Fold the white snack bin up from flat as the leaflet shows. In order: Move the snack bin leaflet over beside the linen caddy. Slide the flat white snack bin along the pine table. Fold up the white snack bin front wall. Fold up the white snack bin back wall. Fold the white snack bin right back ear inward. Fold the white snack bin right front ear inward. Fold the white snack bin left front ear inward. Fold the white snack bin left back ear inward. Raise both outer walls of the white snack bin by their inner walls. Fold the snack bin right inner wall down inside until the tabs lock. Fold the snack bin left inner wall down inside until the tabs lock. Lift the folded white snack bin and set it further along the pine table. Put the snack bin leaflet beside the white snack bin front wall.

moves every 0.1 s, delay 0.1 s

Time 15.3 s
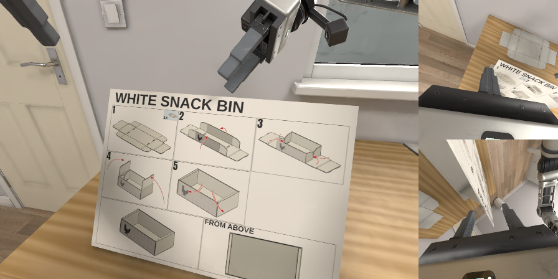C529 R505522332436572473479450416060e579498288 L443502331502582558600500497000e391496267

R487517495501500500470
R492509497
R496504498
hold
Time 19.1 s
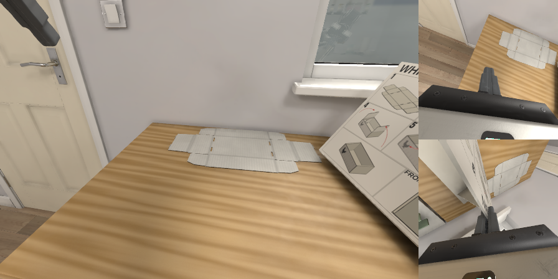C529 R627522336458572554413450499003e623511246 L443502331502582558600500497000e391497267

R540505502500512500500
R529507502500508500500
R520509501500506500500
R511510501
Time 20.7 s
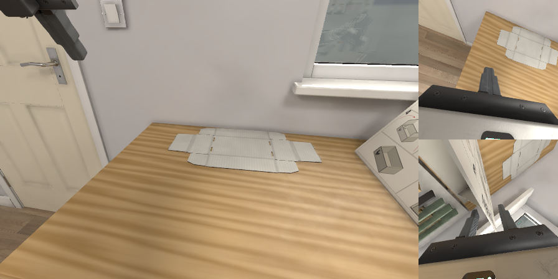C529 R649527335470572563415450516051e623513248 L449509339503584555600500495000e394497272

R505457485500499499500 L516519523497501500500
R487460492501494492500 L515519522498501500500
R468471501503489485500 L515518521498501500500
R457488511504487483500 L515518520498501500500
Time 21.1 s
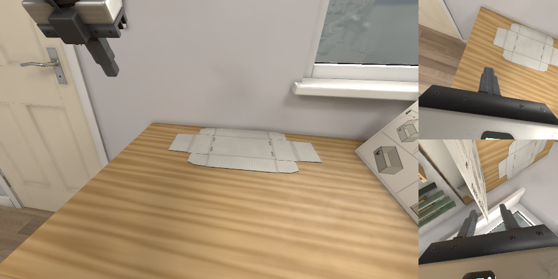C529 R644509331473574562409460508051e620505248 L457518350503586550600500493000e402498281

R452503519504487483460 L515518521498501499500
R454513528503487483460 L514520522497501500500
R459518536504486482460 L515521521497502500500e517503514
R464523542504486482500 L515522521498502500500
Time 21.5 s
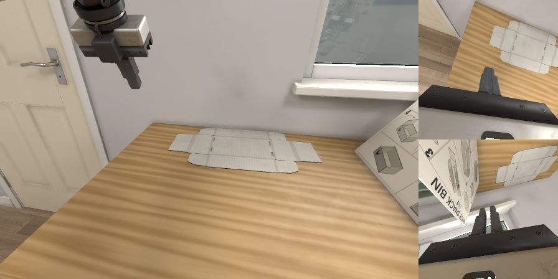C529 R627512340480576561402483490009e622507246 L462526358504588547600500492000e407500287

R467525544504486482500 L514521520498501500500
R470526546504486482500 L513523520498501500500
R472526547504486482500 L513524519498501500500
R473527547504486482500 L513526517497501499500
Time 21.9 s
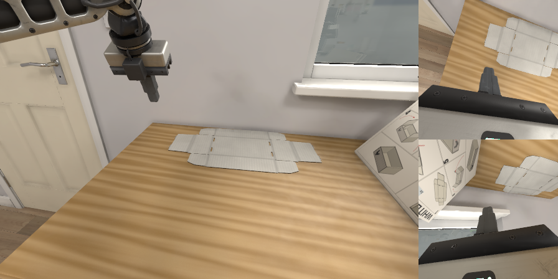C529 R611525362489578562407514466000e615505260 L469537368505590543599499490000e417504294

R474528547505486481500 L512527516497501499500
R475529547505486481500 L510528515498501500500
R475530546504487482500 L509528513498501500500
R475533544504487482500 L508529511497502500500
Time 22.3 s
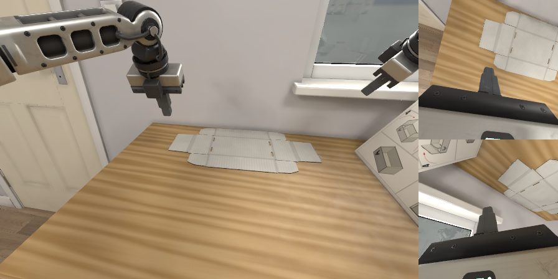C529 R600537383497576565424541449000e605507276 L474550374506592539599498488000e423510300

R475535543505486481500 L507531510
R476538540505486481500 L507532510498501500500
R476541537504487482500 L506531509497501500500
R477545533504487482500 L506531508497501500500
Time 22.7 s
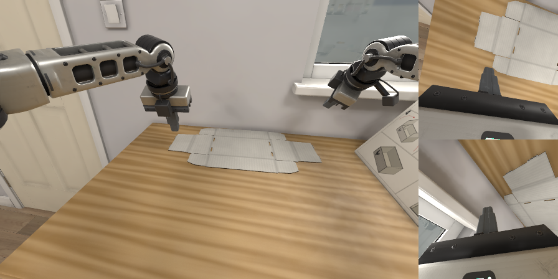C529 R590552398503572569447560440000e595513287 L477562378507593535599498487000e427516302

R478548529505486481500 L506532508497501500500
R480549526505486481500 L505531508498501500500
R480548525504487482500 L505530507498501500500
R486534517503491487500 L503521505498501500500
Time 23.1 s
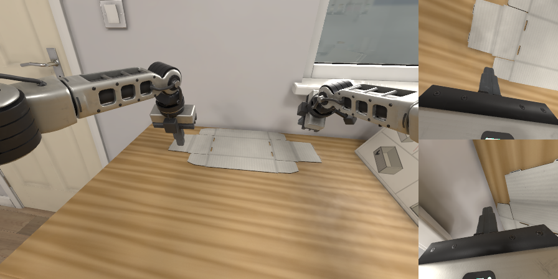C529 R580572411507566575479574436000e582527297 L479576382507595531599498485000e433523305

R495515507 L502509502
hold
hold
hold
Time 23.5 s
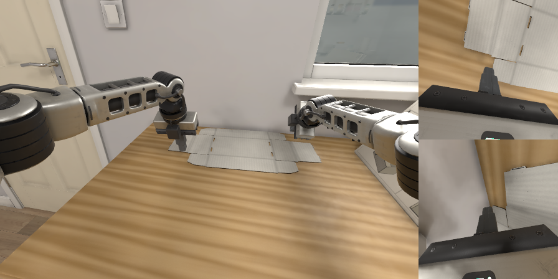C529 R578578414508564576489577437000e573535300 L480580383507595530599497484000e436527306

hold
R501512500 L501511501
R500522500 L502521502
R499521501 L501521502
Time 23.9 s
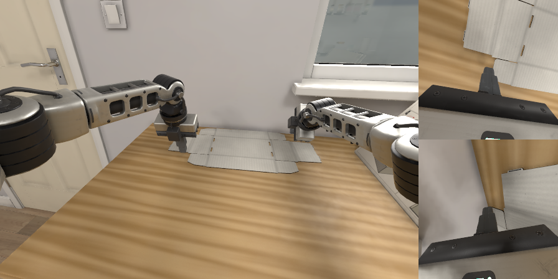C528 R578582414508564576489577437000e573537300 L480583383507595530599497485000e436527306

R500513500 L500513500
R500509499 L500509500
R501507500 L500507500
R500504500 L500504500
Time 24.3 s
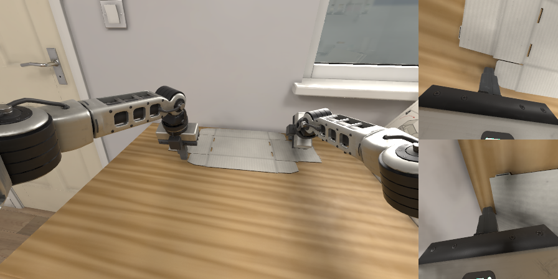C529 R578588414508564576489577437000e570541301 L480589383507595530599497485000e437531307

R500504500
hold
hold
R495502498 L504503503
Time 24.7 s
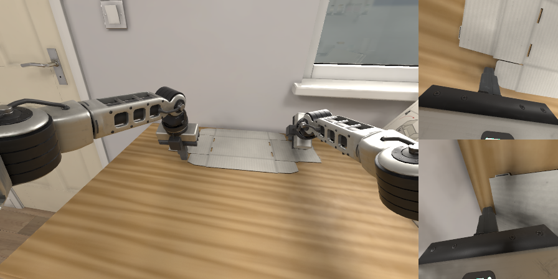C528 R578588414508564577489577437000e570542301 L480589383507595530599497485000e437531307

R492503494499500500500 L507503505
R493503491496500501500 L506503500498500500500
R495503489492500501500 L501503492497500500500
R493504486490499501500 L498504483494500501500
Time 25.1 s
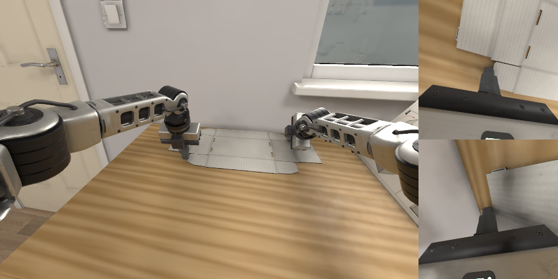C529 R576587411508568573488574433000e575537300 L481589383507596528599498485000e439531307

R491505480489499502500 L494504476490500502500
R490505474486499502500 L491504469487500503500
R489506470482499502500e505485498 L490504464486500503500
R488506469482499502500 L489504464485500503500
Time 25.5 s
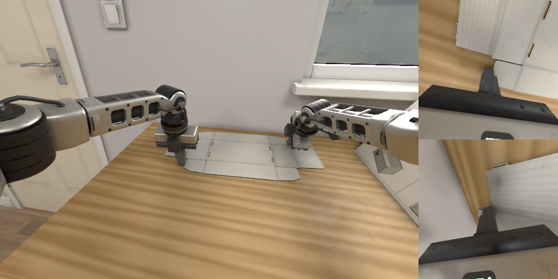C529 R572587403506578562487562423000e579532299 L479589373504599516599499485000e435530306

R488507468484499502500 L489504466486500503500e489495498
R489507468484500502500 L489504467490499502500
R489507468484500502500 L489503468
R488507468484499502500 L489503468498500501500
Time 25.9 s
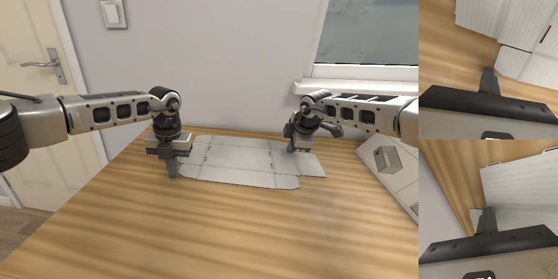C528 R568587390504590543486543411000e581526297 L474589359501600501599500486000e428527305

R489507468485499502500 L490503468
R489507468486499501500 L490503468
R489507468487500501500 L490503469499499500500
R489506468487500501500 L490503469
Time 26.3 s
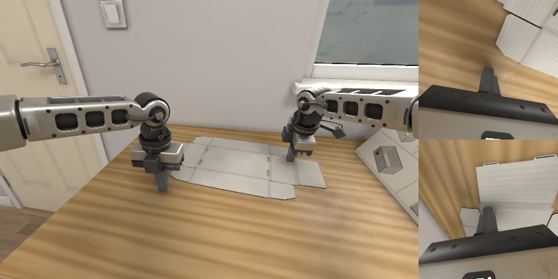C529 R563588375502597523486523404000e584522295 L469589344500600501599500486000e413525299

R489506468485499501500 L490503469
R489506468484499501500 L490503469
R488506468486500501500 L489503468
R488506468491500501500e507492495 L489503468
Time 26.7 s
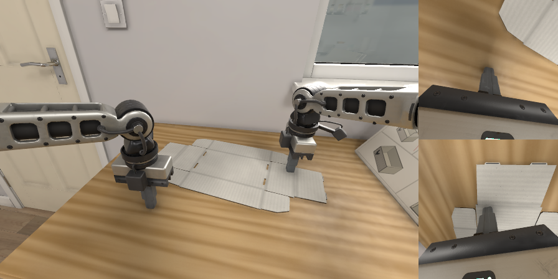C529 R558588362501600504487504401000e585520295 L465589330500600501599500487000e403524294

R489506468 L490503469
R489505468 L490503468
R490506469498499501500 L490503470499499500500
R492506474 L491503476e487499488
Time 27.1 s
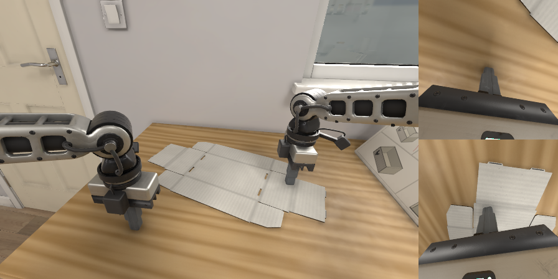C529 R554589351500600502487502401000e589516291 L461589318500600501599500487000e397524289

R494506480 L494503482e493496492
R496506488 L497503490e496499496
hold
L499503499
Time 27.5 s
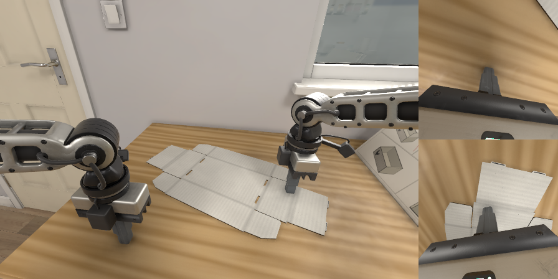C529 R552589345500600502487502401000e593514288 L459589312500600501599500488000e393524285

hold
L499501500
L499495499
L501487504
L507481522504500499500
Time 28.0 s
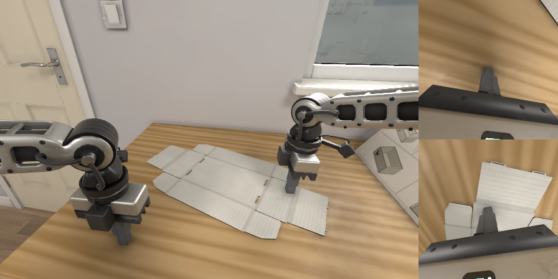C529 R552589345500600501487501401000e593514288 L459589312500600500599500488000e392523285

L512482540508501498500
L514488549509501498500
L514493551510501498500
L514497551510501498500e519498514
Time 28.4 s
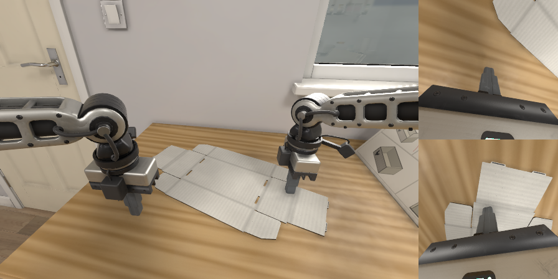C529 R552589345500600501487501401000e593514288 L463582326502600509599499487000e397521289

L515498552510501498500e522498515
L515499552510501498500
R500504498 L514500551510501498500
R500498498 L514500552511501498500
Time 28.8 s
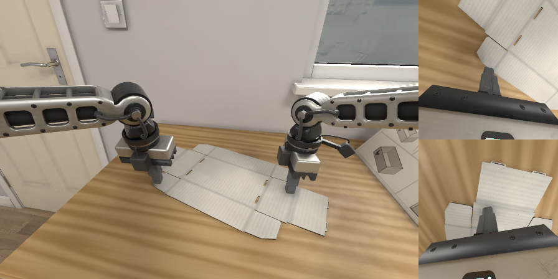C529 R552589345500600501487501401000e593514288 L470581351506597525599498485000e409522297

R501491499499501500500 L515500552511501498500
R506487506500507500500 L515501551510501498500
R512489512500514500500 L514502551510501498500
R516495514500518500500 L514502552511501498500
